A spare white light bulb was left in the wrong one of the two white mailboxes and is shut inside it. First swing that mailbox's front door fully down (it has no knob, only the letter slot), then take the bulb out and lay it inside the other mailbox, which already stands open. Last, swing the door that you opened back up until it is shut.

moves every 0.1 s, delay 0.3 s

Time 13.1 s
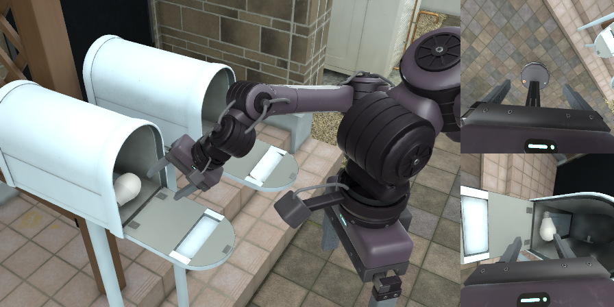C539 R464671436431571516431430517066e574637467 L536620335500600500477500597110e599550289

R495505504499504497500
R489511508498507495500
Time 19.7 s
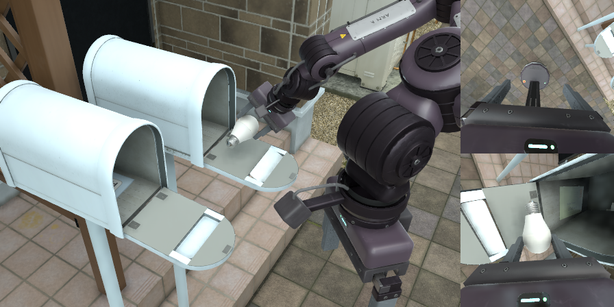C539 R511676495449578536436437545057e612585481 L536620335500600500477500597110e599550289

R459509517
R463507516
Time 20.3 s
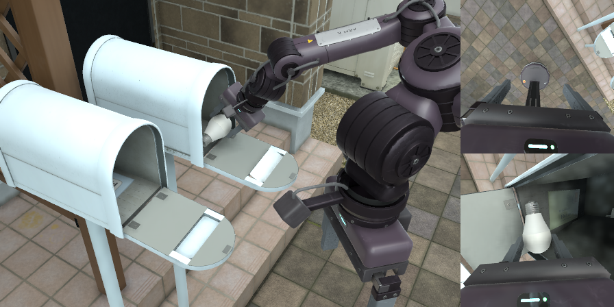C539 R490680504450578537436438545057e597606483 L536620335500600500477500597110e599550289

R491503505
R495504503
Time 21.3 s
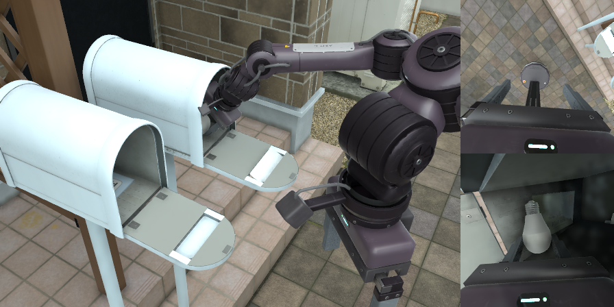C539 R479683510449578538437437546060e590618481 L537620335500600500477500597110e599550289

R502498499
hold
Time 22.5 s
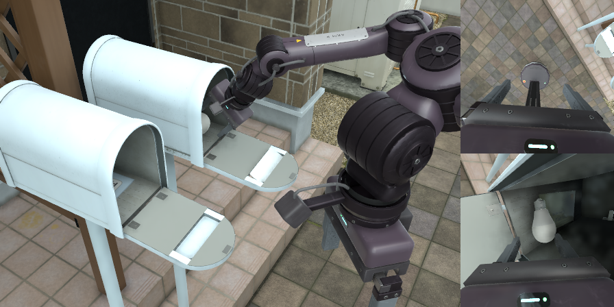C539 R491679504450578538437437546072e600600483 L537620335500600500477500597110e599550289

R525489486
R513494492
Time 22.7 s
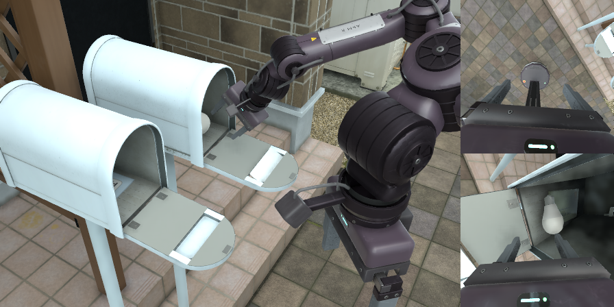C539 R500676499450578538437437546072e606591482 L537620335500600500477500597110e599550289

hold
R501499500
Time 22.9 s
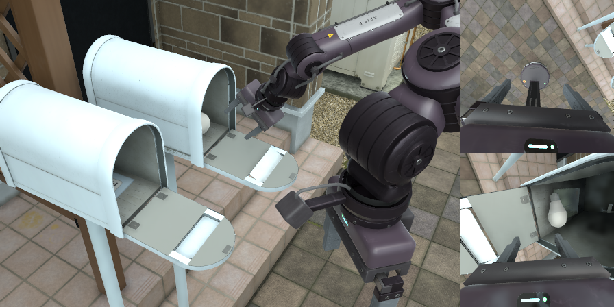C539 R507673495450578538437437546072e610586481 L537620335500600500477500597110e599550289

hold
R501498496500499501500
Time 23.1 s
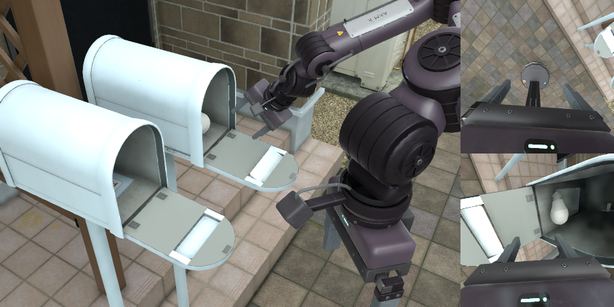C539 R509672494450578538437437546072e611585481 L537620335500600500477500597110e599550289

R496501484500497504500
R491505471500494507500
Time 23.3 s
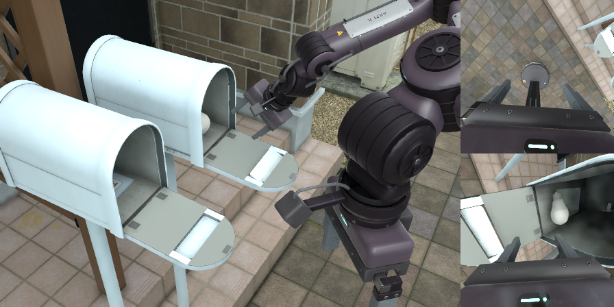C539 R509673494450578538437437546072e611585480 L536620335500600500477500597110e599550289

R487510460500491509500
R485514453499490509500
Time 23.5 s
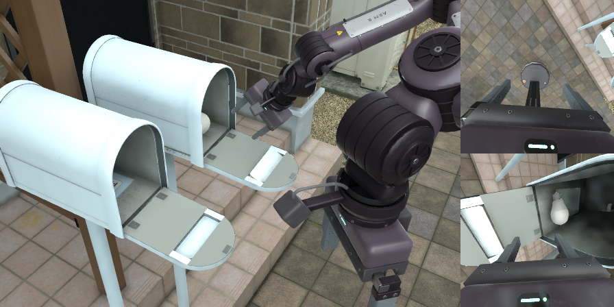C539 R509673494449578537437437546072e611585480 L536620335500600500477500597110e599550289

R487518451498490509500
R491522452498491508500
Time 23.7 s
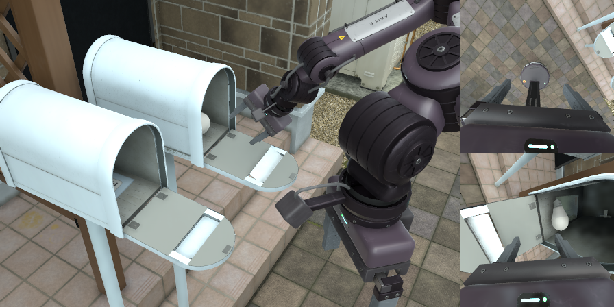C539 R506674486442574534439433542072e610587481 L537620335500600500477500597110e599550289

R496526455498492507500
R500531458498493506500
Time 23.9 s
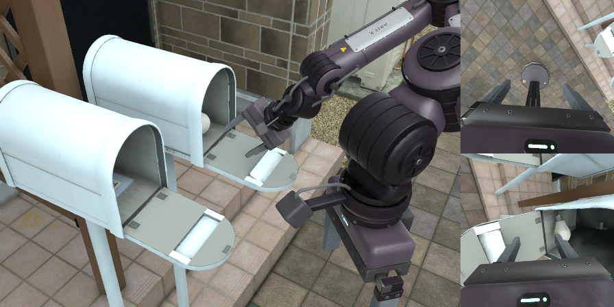C539 R502678475435570528440429538072e608590482 L537620335500600500477500597110e599550289

R504536462499495504500
R507538465500496503500
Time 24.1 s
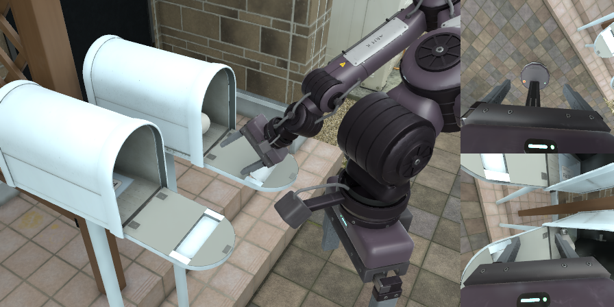C539 R501682467430568524442427536072e606592482 L536620335500600500477500597110e599550289

R509539468500497503500
R510540469500497502500
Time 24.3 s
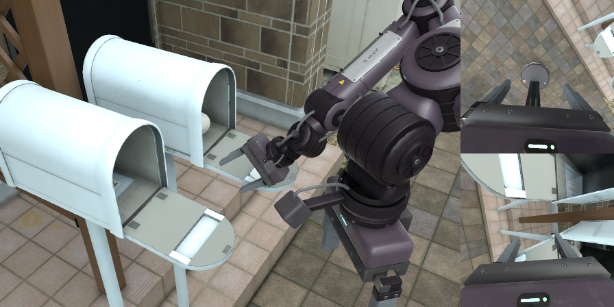C539 R501689458426565519443425534072e603597483 L536620335500600500477500597110e599550289

R509539468501497503500
R507536465501497504500
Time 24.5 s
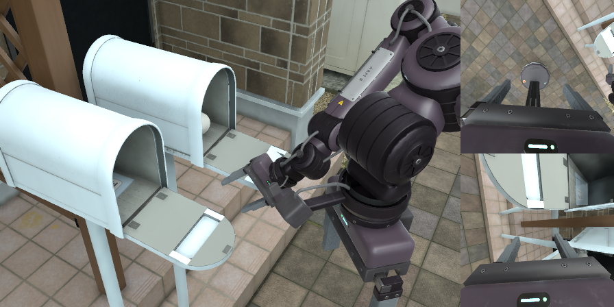C539 R502700449424563516444424532072e597609483 L537620335500600500477500597110e599550289

R502528461502498505500
R496518459502498506500
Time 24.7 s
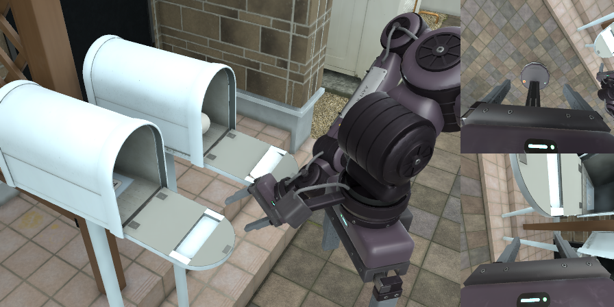C539 R504707444423562515444423532072e596613483 L536620335500600500477500597110e599550289

R491507461502498507500
R488497465503498507500e486533480
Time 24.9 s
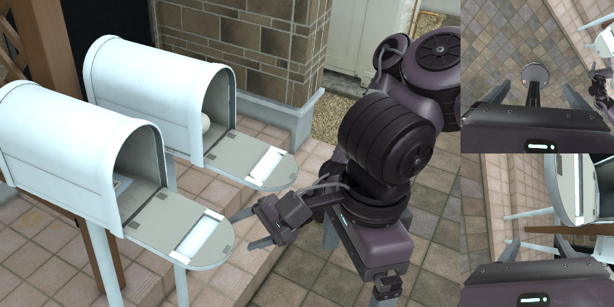C539 R506717434421560514446421529072e592631479 L537620335500600500477500597110e599550289

R489493471503498506500
R490491478502499506500
